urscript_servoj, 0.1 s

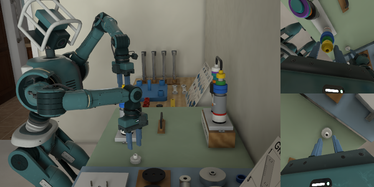R joints 106 60 -110 107 -83 82 91, 438 -288 76, -1 0 -100, -72 -70 0, 33. L joints 141 -1 -118 88 -34 73 109, 374 -61 240, 0 -1 -100, 68 -74 0, 45. Torso joints 287. Base. Camera 577 -1297 596, -10 95 -29, 99 9 -5
servoj([1.8559, 1.0452, -1.9219, 1.8716, -1.4564, 1.4327, 1.5939]) # right
rq_move(180) # right
servoj([2.4692, -0.0195, -2.0616, 1.5439, -0.5948, 1.2735, 1.9090]) # left
rq_move(152) # left
set_torso([0.287])
set_base([0.000, 0.000, 0.0000])

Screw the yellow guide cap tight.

servoj([2.5464, -0.0636, -2.1472, 1.5469, -0.4839, 1.2255, 2.2987]) # left
set_base([0.000, 0.000, 0.0001])
